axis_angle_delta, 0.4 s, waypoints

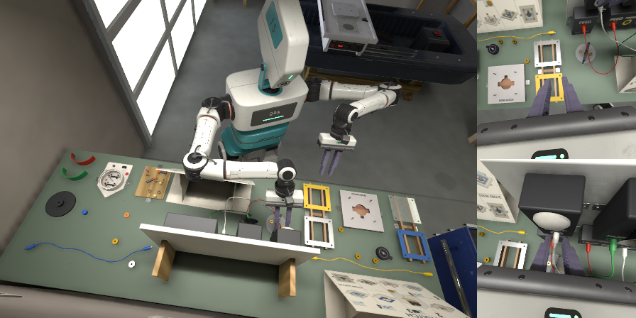R 568 -118 215, 50 -8 -87, -42 -89 -16, 25. L 426 135 277, 39 -17 -90, -38 -92 1, 25. Base. Camera 738 -411 1112, -48 22 -85, 33 94 6

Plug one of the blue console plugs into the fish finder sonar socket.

right position: -4.1 -2.8 3.0; rotation: 0.21 -0.42 0.88 5.6
left position: 0.0 0.0 0.0
base: 0.0 0.0 0.0
